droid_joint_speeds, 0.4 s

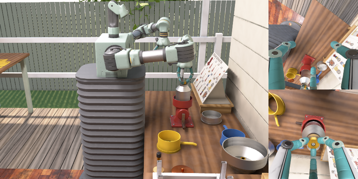R joints 99 14 -93 102 -116 106 167, 447 -1 288, 0 0 -100, 40 92 0, 28, tips 0 -22 146, 19 11 146, -19 11 146. L joints 95 70 -72 131 -123 135 72, 339 329 349, 0 0 -100, 51 86 0, 108, tips 0 62 147, 54 -31 147, -54 -31 147. Torso joints 375. Base. Camera 211 -1627 861, -4 93 -36, 100 4 -1

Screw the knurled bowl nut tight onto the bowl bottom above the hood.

[0.07, -0.01, -0.09, -0.01, 0.12, -0.12, -0.94, 0.74, 0.000, -0.022, 0.004, 0.022, 0.013, 0.004, -0.023, 0.011, 0.005, 0.00, 0.00, 0.00, 0.00, 0.00, 0.00, 0.00, 0.24, 0.000, 0.000, 0.000, 0.000, 0.000, 0.000, 0.000, 0.000, 0.000, 0.000, 0.000, 0.000, 0.000]
